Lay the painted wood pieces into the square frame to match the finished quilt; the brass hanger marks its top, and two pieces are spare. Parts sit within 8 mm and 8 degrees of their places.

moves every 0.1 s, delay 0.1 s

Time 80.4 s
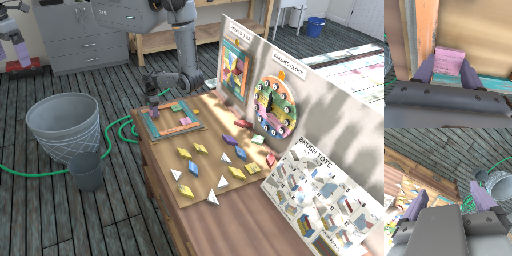C539 R363605456500600500409500541094e338526526 L446752590501600500539500408056e499661527

hold
L500500500
hold
hold
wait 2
L501492500
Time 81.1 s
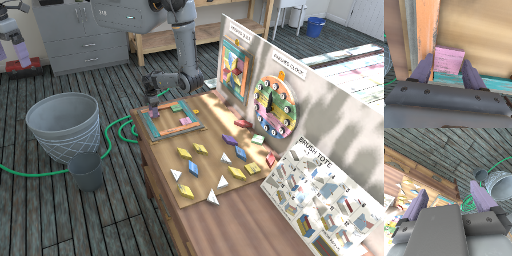C539 R363605455500600500409500541094e338526526 L445752590501600500539500408063e498661527

L505484498500500500509
L520479492500500499500
L537479487501502497500
L554487481503505491500
L565497478504508485500
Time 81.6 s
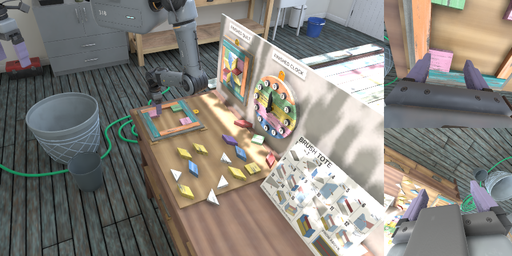C539 R363605455500600500409500541094e338526526 L457743586504600501537500407072e511657518

L571501477504511482500
L572501476504512480500
L571501475503512479500
L571500475502512478500
L570500474501512478500
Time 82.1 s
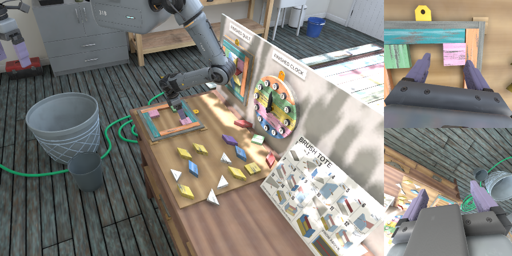C539 R363605455500600500409500541094e338526526 L496743572540591504516497401072e537644526

L570500474500512479500
L570499473499512479500
L568498473498512478500
L568498473497512478500
L567498474497512479500
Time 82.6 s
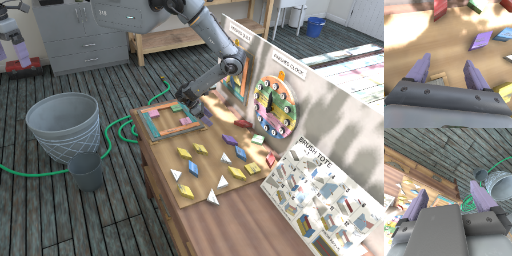C539 R363605455500600500409500541094e338526526 L534742557573567489491494401072e544639528

L564500474496511481500
L558502476496509484500
L549507480497506490500
L541512485498503495500
L532514489499501498500
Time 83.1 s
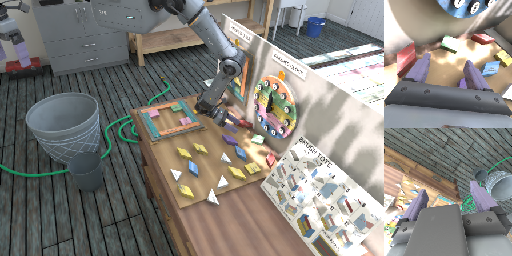C539 R363605455500600500409500541094e338526526 L569745544586542472472493404072e541641525

L524513492
L516510495
L510506497e494504498
L504503498e496503498
hold
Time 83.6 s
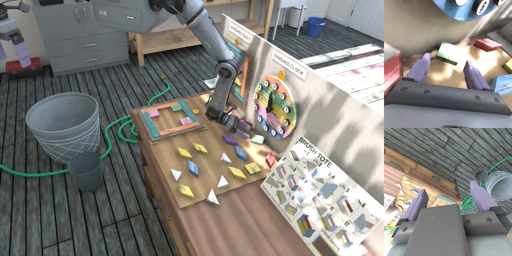C539 R363605456500600500409500541094e338526526 L577749541586542472472493404072e538643524

L500500501
L500500501
hold
hold
L502501500500499500500
L504502499
